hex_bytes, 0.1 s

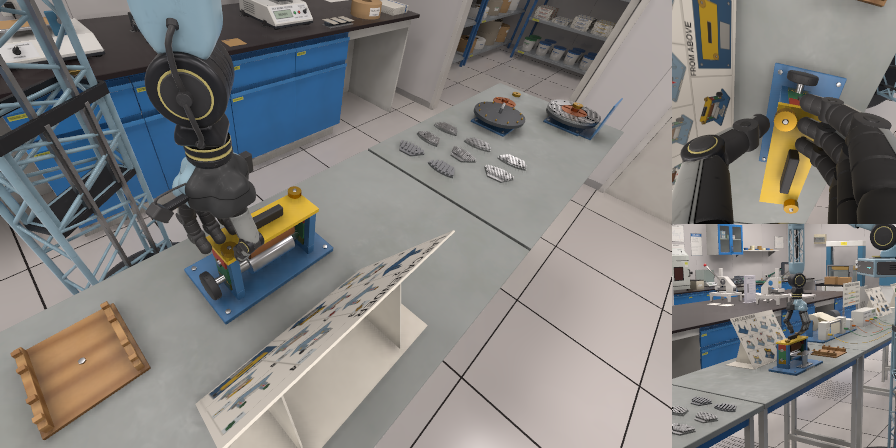R -144 440 369, 0 100 0, -80 0 60, 34, tips 0 -30 176, 30 27 178, 0 27 178, -30 27 178. Camera 626, 7 71 70, 100 -9 0

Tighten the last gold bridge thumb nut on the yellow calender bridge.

7FC7FF8157F97FC7CFC77800800800800800800800800800800800800
